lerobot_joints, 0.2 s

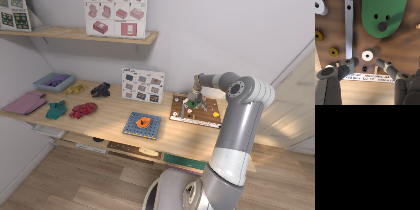R joints 17 45 28 82 -41 68 86, 694 17 70, 0 0 -100, 3 -100 0, 43, tips 0 -34 176, 30 125 156, 0 32 178, -30 124 157. Torso joints 648. Base. Camera 19 174 758, 67 15 -72, 21 -98 0
{"j1.pos": 16.8, "j2.pos": 45.0, "j3.pos": 27.9, "j4.pos": 82.4, "j5.pos": -41.5, "j6.pos": 68.5, "j7.pos": 85.9, "grip.pos": 28, "thumb_x.pos": 0.0, "thumb_y.pos": -34.4, "thumb_z.pos": 176.0, "index_x.pos": 30.3, "index_y.pos": 124.9, "index_z.pos": 156.5, "middle_x.pos": 0.0, "middle_y.pos": 32.3, "middle_z.pos": 178.0, "ring_x.pos": -30.3, "ring_y.pos": 124.4, "ring_z.pos": 157.1, "t1.pos": 647.8, "forward.pos": 0.0, "left.pos": 0.0, "turn_left.pos": 0.0}

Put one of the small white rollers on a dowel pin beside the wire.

{"j1.pos": 16.7, "j2.pos": 45.3, "j3.pos": 27.8, "j4.pos": 82.6, "j5.pos": -41.4, "j6.pos": 67.8, "j7.pos": 86.3, "grip.pos": 29, "thumb_x.pos": 0.0, "thumb_y.pos": -34.9, "thumb_z.pos": 176.1, "index_x.pos": 30.3, "index_y.pos": 125.9, "index_z.pos": 156.6, "middle_x.pos": 0.0, "middle_y.pos": 32.8, "middle_z.pos": 178.3, "ring_x.pos": -30.3, "ring_y.pos": 124.7, "ring_z.pos": 157.0, "t1.pos": 647.8, "forward.pos": 0.0, "left.pos": 0.0, "turn_left.pos": 0.0}
